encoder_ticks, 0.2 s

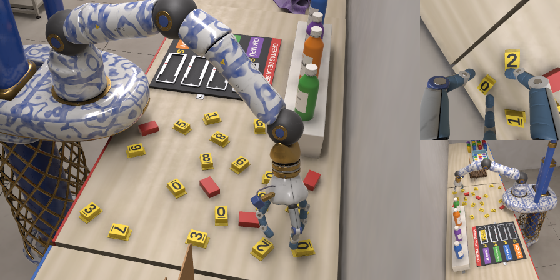R joints 13 63 -14 63 -8 40 -127, 664 -290 62, 15 -36 -92, -38 84 -39, 62, tips 0 -39 147, 34 19 147, -34 19 147. Torso joints 584. Base. Camera 642 -954 945, -17 71 -68, 97 22 0
2191,2761,1892,2768,1961,2501,608,62,0,-39,147,34,19,147,-34,19,147,584,0,0,2048

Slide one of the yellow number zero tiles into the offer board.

2192,2759,1892,2772,1961,2498,608,62,0,-39,147,34,19,147,-34,19,147,584,26,3,2048
